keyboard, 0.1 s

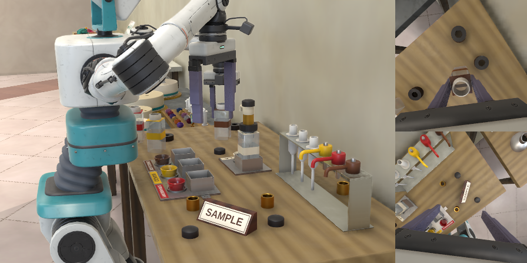R 32 272 1221, 0 100 0, -56 0 -83, 128. L 81 452 1962, 0 100 0, 96 0 -28, 55. Base. Camera 1364, -1 25 97, 100 3 0

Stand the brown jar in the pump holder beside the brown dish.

L> a3 r10 s5 q1 x8
